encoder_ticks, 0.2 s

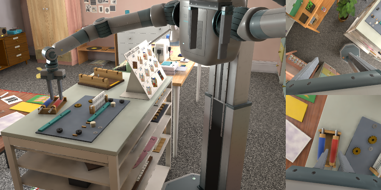R joints 74 47 -93 57 -91 72 133, 695 -511 64, 0 0 -100, -84 54 0, 43. L joints 123 76 -85 123 -61 115 -125, 384 419 495, 0 0 -100, 0 -100 0, 128. Torso joints 855. Base. Camera 923 1087 698, -41 -83 -38, -89 45 -2
2888,2587,993,2694,1009,2864,3556,43,3447,2911,1083,3453,1355,3355,622,128,855,0,0,2048

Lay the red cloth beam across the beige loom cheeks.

2861,2571,993,2666,1008,2838,3545,43,3447,2911,1083,3453,1355,3355,622,128,855,0,0,2048
